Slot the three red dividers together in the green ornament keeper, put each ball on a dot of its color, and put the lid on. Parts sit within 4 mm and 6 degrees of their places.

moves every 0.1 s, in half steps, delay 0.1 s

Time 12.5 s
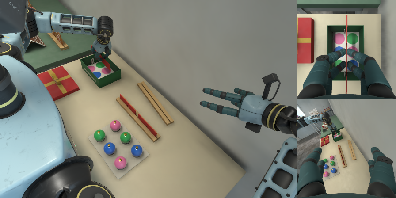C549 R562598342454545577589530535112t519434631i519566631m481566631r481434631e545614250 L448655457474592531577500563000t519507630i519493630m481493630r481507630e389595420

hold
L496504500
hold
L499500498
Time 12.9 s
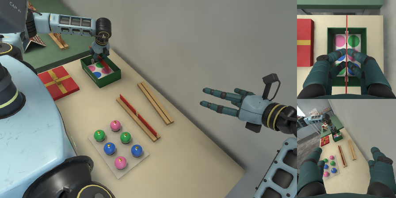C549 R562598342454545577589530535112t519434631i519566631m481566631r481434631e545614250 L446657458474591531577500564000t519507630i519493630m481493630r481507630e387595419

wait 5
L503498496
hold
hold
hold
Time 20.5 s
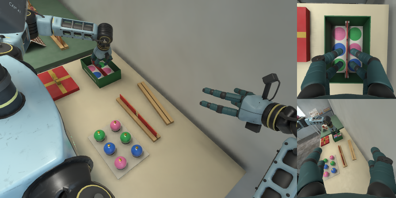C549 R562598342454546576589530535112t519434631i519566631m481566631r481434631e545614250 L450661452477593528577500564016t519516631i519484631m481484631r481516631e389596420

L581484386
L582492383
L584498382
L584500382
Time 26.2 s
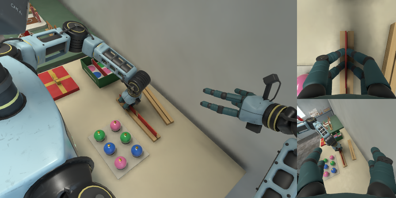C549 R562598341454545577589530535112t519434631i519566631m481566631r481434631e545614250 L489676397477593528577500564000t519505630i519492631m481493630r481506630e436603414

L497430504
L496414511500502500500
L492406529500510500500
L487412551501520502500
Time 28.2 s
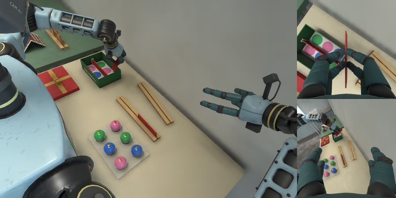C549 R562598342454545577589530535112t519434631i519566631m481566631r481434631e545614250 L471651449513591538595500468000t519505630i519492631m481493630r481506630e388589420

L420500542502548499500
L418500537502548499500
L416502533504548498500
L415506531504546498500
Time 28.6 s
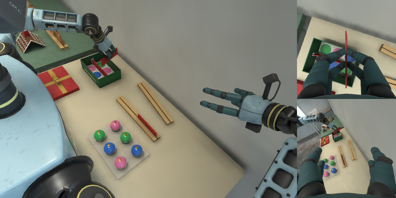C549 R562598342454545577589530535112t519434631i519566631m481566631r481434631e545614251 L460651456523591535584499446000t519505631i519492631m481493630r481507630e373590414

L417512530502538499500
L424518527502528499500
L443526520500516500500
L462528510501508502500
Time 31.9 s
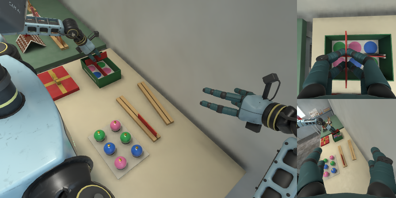C549 R562598342454545577589530535112t519434631i519566631m481566631r481434631e545614251 L440662464532589531563504422000t519505631i519492631m481493630r481507630e361592405

L499510498
L502510499497500504500
L503510501496500504500
L503512501495500507500
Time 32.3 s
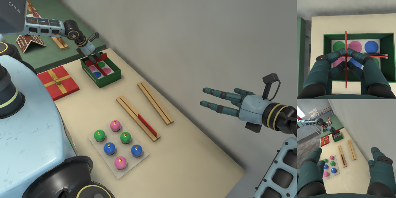C549 R562598342454545577589530535112t519434631i519566631m481566631r481434631e545614251 L440664464531590531563505422000t519505631i519492631m481493630r481507630e362592406

L502512499493500508500
L500512500495500507500
L500512500
L500512500499500503500
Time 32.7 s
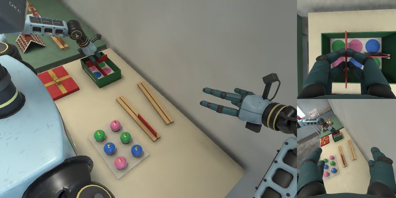C549 R562598342454546577589530535112t519434631i519566631m481566631r481434631e545614251 L441666464527592527563505422000t519505631i519492631m481493630r481507630e365592408

L499512498
L499512498
L499512498
L501512497
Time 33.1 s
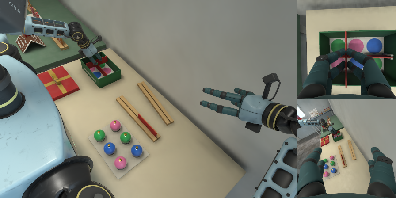C549 R562598342454546577589530535112t519434631i519566631m481566631r481434631e545614251 L441669465526593527563505422000t519505631i519492631m481493630r481507630e366592409

L501514497
L499514498
L497514499
L499512498
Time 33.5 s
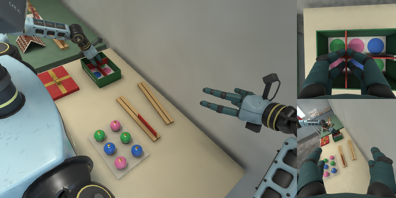C549 R562598342454545577589530535112t519434631i519566631m481566631r481434631e545614251 L441671464526593527563505422000t519505631i519492631m481493630r481507630e367592410

L498512496
L498512496
L498512496
L499512498
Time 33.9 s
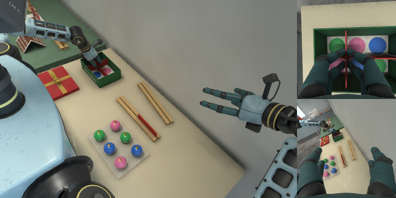C549 R562598342454545577589530535112t519434631i519566631m481566631r481434631e545614251 L441674464526593527563505422000t519505631i519492631m481493630r481507630e367593410

L499512498
L499510498
L499508498
L499506498
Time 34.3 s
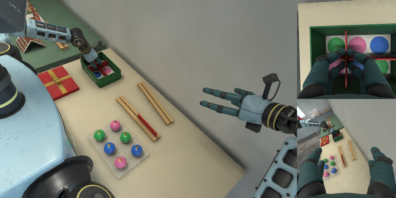C549 R562598342454546577589530535112t519434631i519566631m481566631r481434631e545614251 L441676464526593527563505422000t519505631i519492631m481493630r481507630e368593410

L499504498
hold
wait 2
Lt500491496i500516492m500514493r500486493
Lt500497499i500505498m500504498r500496498
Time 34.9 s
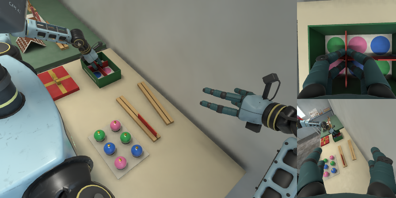C549 R562598342454545577589530535112t519434631i519566631m481566631r481434631e545614251 L441677464526593527563505422000t519506631i519492631m481493630r481507630e368593411

Lt500501500i500499500m500499500r500501500
Lt500503500i500497500m500497500r500503500
Lt500507500i500495500m500495500r500505500
Lt500509500i500493500m500492500r500508500
Lt500507500i500496500m500495500r500505500
Lt500503500
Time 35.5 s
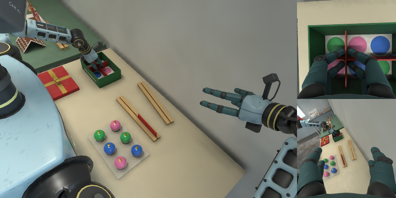C549 R562598342454545577589530535112t519434631i519566631m481566631r481434631e545614251 L441677464526593527563505422009t519512631i519487631m481488631r481512630e368593411

hold
Lr500500501
hold
hold
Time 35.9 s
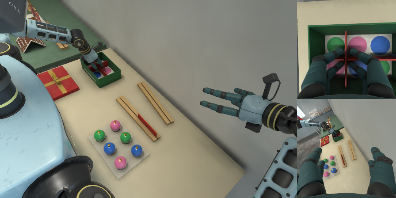C549 R562598342454545577589530535112t519434631i519566631m481566631r481434631e545614251 L441677464526593527563505422014t519515631i519485631m481485631r481515631e368593411

Lm500500501
hold
hold
L499482498
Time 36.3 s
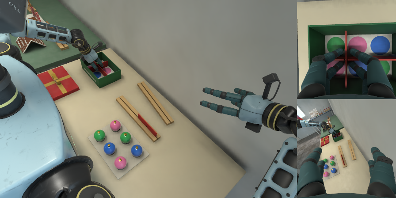C549 R562598342454545577589530535112t519434631i519566631m481566631r481434631e545614251 L441677464526593527563505422014t519515631i519485631m481485631r481515631e368593411

L501462497t500501500i500499500m500499500r500502500
L503436496
L508420489
L523418466500504500500
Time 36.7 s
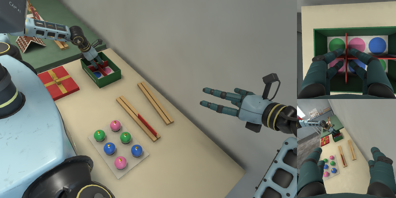C549 R562598342454545576589530535112t519434631i519566631m481566631r481434631e545614251 L441672464526593527563505422015t519516631i519484631m481484631r481516631e367592410

L542426441500512500500
L555446423498524501500
L562464418497534499500
L564480417497540499500
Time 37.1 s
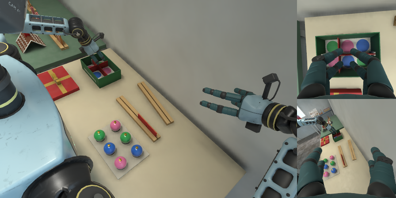C549 R562598342454545576589530535112t519434631i519566631m481566631r481434631e545614251 L446659456528593526558505419016t519516631i519484631m481484631r481516631e364591408

L562490418497544499500
L562494418497546499500
L560498419497546499500
L560498419497546499500
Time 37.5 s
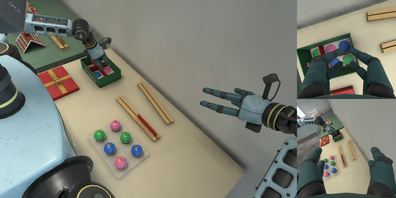C549 R562598342454545576589530535112t519434631i519566631m481566631r481434631e545614251 L457657442533593517536504407016t519516631i519484631m481484631r481516631e367591410

L561498420497546499500
Re500500500 L561498420497546499500e545496527
L560500419497546499500
L559498421498544501500
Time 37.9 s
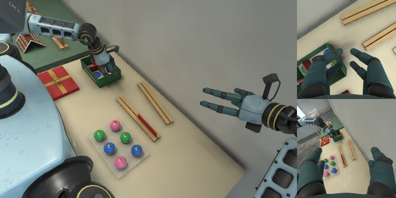C549 R562598342454546577589530535112t519434631i519566631m481566631r481434631e545614251 L468657428536593506509503400016t519516631i519484631m481484631r481516631e373592414

L558498420498544501500
L561498420498546501500
L560500419497546499500
L561500420497546499500
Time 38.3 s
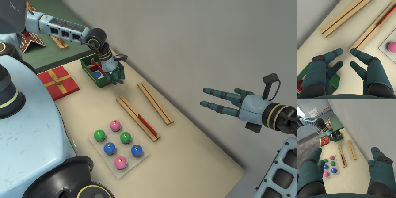C549 R562598342454546577589530535112t519434631i519566631m481566631r481434631e545614250 L478656414536593496482502402016t519516631i519484631m481484631r481517631e383591418

L561498420497544499500e580496521
L561498420497544499500e589494516
L560498419498546501500
L560500419498546501500
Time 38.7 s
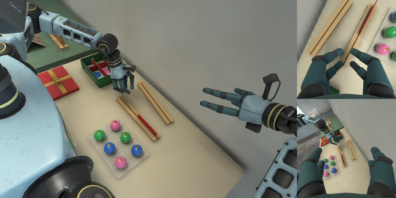C549 R562598342454546577589530535112t519434631i519566631m481566631r481434631e545614250 L489657400533593485457501410016t519516631i519484631m481484631r481516631e396590421

L560504419500546500500
L562508418499544498500
L561512420499540498500
L555518428498530501500
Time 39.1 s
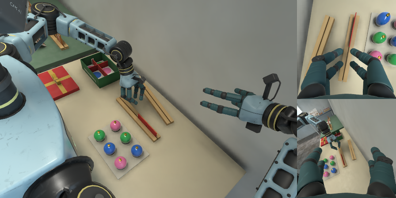C549 R562598342454546577589530535112t519434631i519566631m481566631r481434631e545614250 L499657386527593477434500425016t519516631i519484631m481484631r481516631e413591422

L547522436498520501500e579508483
L532526453e559510484
L521526470499504498500
L510518484
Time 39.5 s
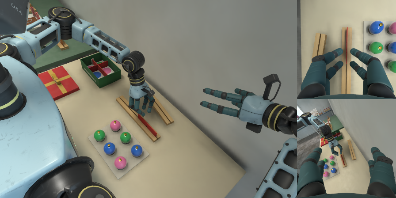C549 R562598341454545577589530535112t519434631i519566631m481566631r481434631e545614250 L508661374522593472424499436016t519516631i519484631m481484631r481516631e427593419

hold
hold
hold
hold
hold
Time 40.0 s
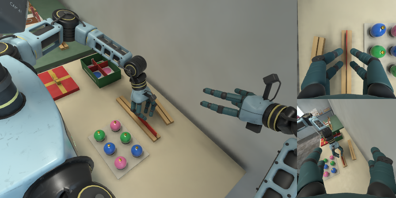C549 R562598341454545577589530535112t519434631i519566631m481566631r481434631e545614250 L510663372523593472423499436016t519516631i519484631m481484631r481517631e429594418

hold
hold
hold
L496500502
L495500503
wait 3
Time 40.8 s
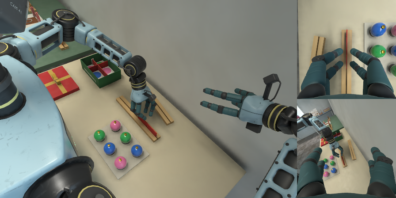C549 R562598341454545577589530535112t519434631i519566631m481566631r481434631e545614250 L509664373523593472423499436016t519516631i519484631m481484631r481516631e428594418

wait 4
L504516494
L509534487502502499500
L513550480
L512556479
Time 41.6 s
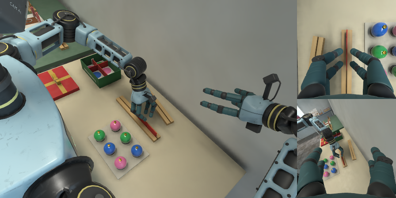C549 R562598341454545577589530535112t519434631i519566631m481566631r481434631e545614250 L510665372523593472423499436016t519516631i519484631m481484631r481516631e430595418

L510550484
L506540486
L503522492
L500510496
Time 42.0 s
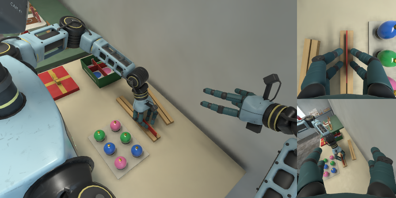C549 R562598341454545577589530535112t519434631i519566631m481566631r481434631e545614250 L512675369523593472423500436016t519516631i519484631m481484631r481517631e434599416

hold
Lt500495500i500505500m500506500r500494500
hold
Lt500495500i500505500m500506500r500494500
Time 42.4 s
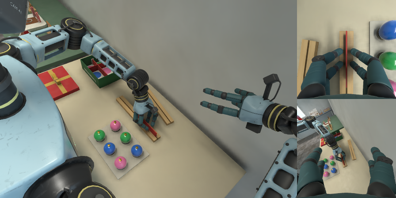C549 R562598341454545577589530535112t519434631i519566631m481566631r481434631e545614250 L513676368523593472423500436015t519515631i519485631m481485631r481516632e435600415

Lt500495500i500505500m500506500r500494500
Lt500495500i500505500m500506500r500494500
Lt500495500i500505500m500506500r500494500
Lt500495500i500505500m500501499r500499499
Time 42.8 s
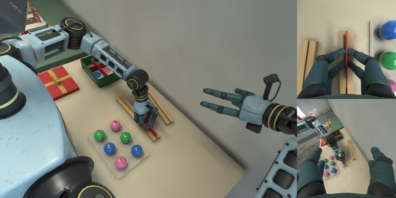C549 R562598341454545577589530535112t519434631i519566631m481566631r481434631e545614250 L513676368523593472423500436002t519509631i519491631m481492632r481509632e435600415

Lt500495497i500508496m500510495r500490495
Lt500490494i500517491m500518490r500482490
Lt500486491i500523486m500524486r500476486
Lt500487493i500521488m500523487r500477487
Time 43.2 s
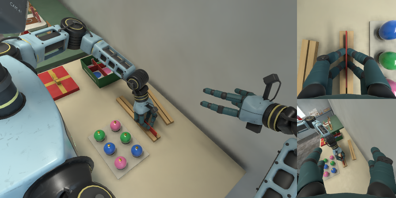C549 R562598341454545577589530535112t519434631i519566631m481566631r481434631e545614250 L513676368523593472423500436000t519507631i519493631m481493631r481507631e434600415

hold
hold
L497480499
L498460501
L496436502
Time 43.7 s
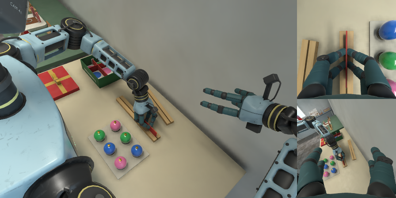C549 R562598341454545577589530535112t519434631i519566631m481566631r481434631e545614250 L513676368523593472423500436000t519506630i519493631m481493631r481507631e434600415

L492420506
L479410521500494500500
L466408539499486498500
L453424555499474498500e427460523
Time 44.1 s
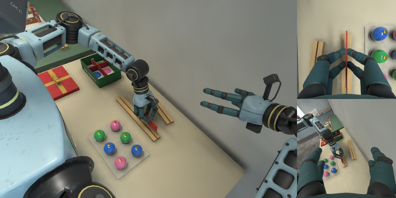C549 R562598341454545577589530535112t519434631i519566631m481566631r481434631e545614250 L512663370523593473423500436000t519506630i519493631m481493631r481507631e431594417

Re500496500 L445444565497464499500e417468521
L442466572497458499500
L442480572497456499500
L442488572499456498500
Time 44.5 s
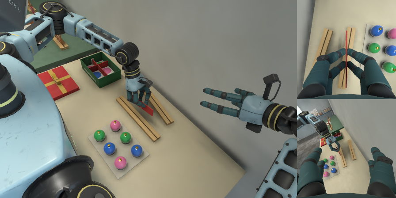C549 R562598341454545577589530535112t519434631i519566631m481566631r481434631e545613250 L504652380529593477437501423000t519506630i519493631m481493631r481507631e417588421

L440494572500456500500
L440496572500454500500
L440498572499454498500
L442500572499454498500
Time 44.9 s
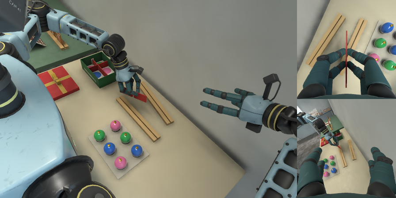C549 R562598341454545577589530535112t519434631i519566631m481566631r481434631e545613250 L494651393535592485459500409000t519506630i519493631m481493631r481507631e401588422

L442500572499456498500
L442500572500456500500
L442498572502456499500
L441500570502454499500
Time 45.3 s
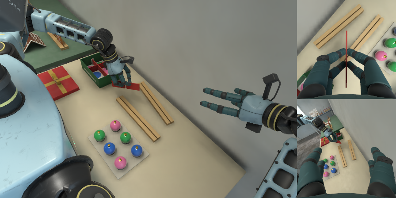C549 R562598342454545577589530535112t519434631i519566631m481566631r481434631e545613250 L485651406539592494485500401000t519506630i519493631m481493631r481507631e387589419

L440500572501454497500
L440500572501454497500
L442500572502456499500
L442500572502456499500
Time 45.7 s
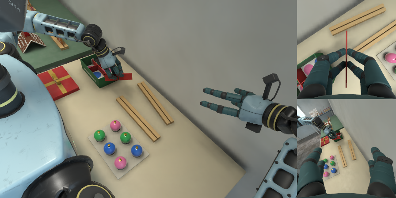C549 R562598342454545577589530535112t519434631i519566631m481566631r481434631e545613250 L475651420541591505513500401000t519506630i519493631m481493631r481507631e376590415

L442500572502456499500
L442500572502454499500
L442500572502454499500
L442504572502456499500
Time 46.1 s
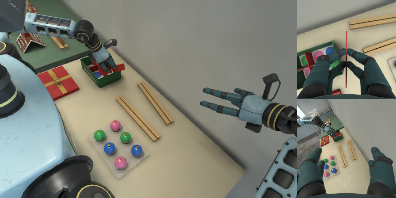C549 R562598342454545577589530535112t519434631i519566631m481566631r481434631e545613250 L465651433539591516538500408000t519506630i519493631m481493631r481507631e369590411

L442508572502458499500e479506484
L446514567502468499500e484508486
L452518560502478499500t500488494i500521487r500478488e489506487
L464522545502488499500e495504494
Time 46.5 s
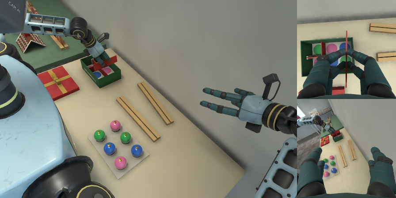C549 R562598342454545577589530535112t519434631i519566631m481566631r481434631e545614250 L455652445534590526560500420000t519506630i519493631m481493631r481507631e364591408

L476524528
L486518512
hold
L497502499
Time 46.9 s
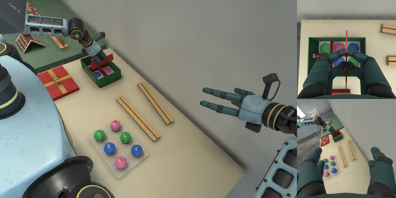C549 R562598342454545577589530535112t519434631i519566631m481566631r481434631e545614250 L451656452533590528564500423000t519507630i519493630m481494631r481507631e363592407

hold
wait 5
L501498497
L503498496
hold
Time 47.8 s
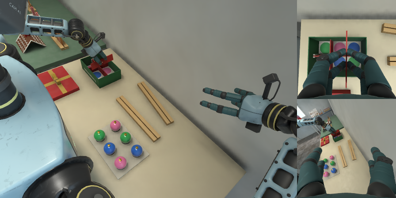C549 R562598342454545577589530535112t519434631i519566631m481566631r481434631e545614250 L451657452533590528564500423000t519507630i519493630m481494631r481507631e363592407

hold
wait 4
L499502498
L499506498499500503500
L499510498500498504500
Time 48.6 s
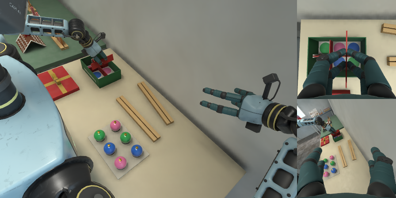C549 R562598342454545577589530535112t519434631i519566631m481566631r481434631e545614250 L451657452533590528564500423000t519507630i519493630m481494631r481507631e363592407

L499512498
L499512498
L499512498
L498512496
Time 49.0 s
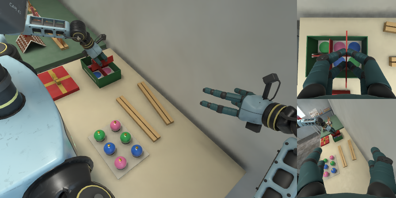C549 R562598342454545577589530535112t519434631i519566631m481566631r481434631e545614250 L451659452531591528564502424000t519507630i519493630m481494631r481507631e364592408

L496510497
L496510496
L496508496
L496510496
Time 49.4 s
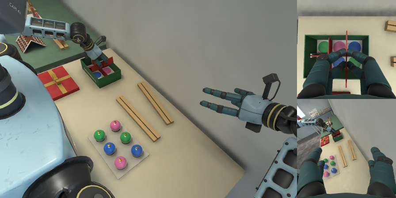C549 R562598342454545577589530535112t519434631i519566631m481566631r481434631e545614250 L451661452531591528564502424000t519507630i519493630m481494631r481507631e365592408

L498508496
L499510498498500501500
L500510500
L501510502496500504500
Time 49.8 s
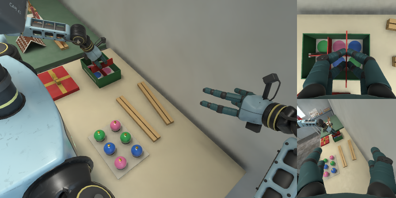C549 R562598342454545577589530535112t519434631i519566631m481566631r481434631e545614250 L450663451531591528564502424000t519507630i519493630m481494631r481507631e365592408

L503512501495500507500
L503512501493500508500
L502512499495500507500
L500512500496500506500
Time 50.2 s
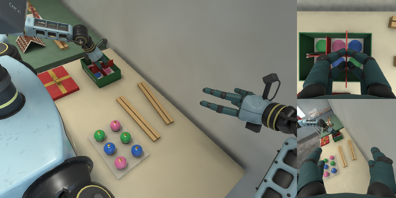C549 R562598342454546577589530535112t519434631i519566631m481566631r481434631e545614250 L451665452528593525564501423000t519507630i519493630m481494631r481507631e367592410

L499512498
L499514498
L499514498
L499512498
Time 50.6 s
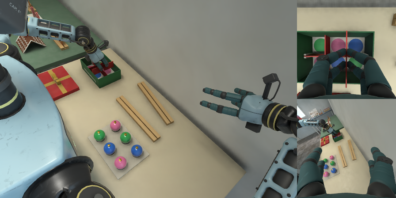C549 R562598342454545577589530535112t519434631i519566631m481566631r481434631e545614250 L451668452525594524564502423000t519507630i519493630m481494631r481507631e369592411

L499512498
L499512498
L499512498
L499512498
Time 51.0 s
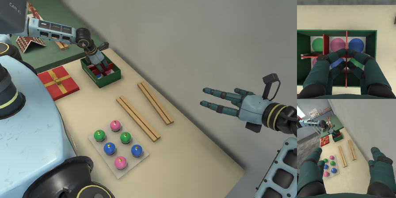C549 R562598342454545577589530535112t519434631i519566631m481566631r481434631e545614250 L451670452525594524564502423000t519507630i519493630m481494631r481507631e370593412

L499514498
L499514498
L499514498
L499512498
